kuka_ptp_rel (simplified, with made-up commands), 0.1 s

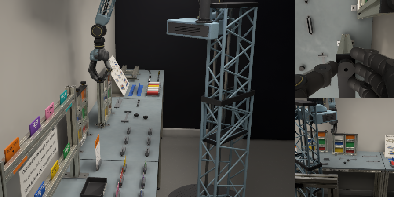R joints -40 57 0 103 0 20 2, 546 412 1106, -1 0 -100, 79 61 -1, 25, tips 0 -23 175, 30 18 177, 0 25 179, -30 17 177. Torso joints 925. Base. Camera -1246 1716 1621, 70 -66 -28, -69 -73 1

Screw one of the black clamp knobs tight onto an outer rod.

PTP_REL {A1 -1.70, A2 0.18, A3 -2.27, A4 -0.20, A5 5.80, A6 0.55, A7 5.79}
GRIP(9.8)
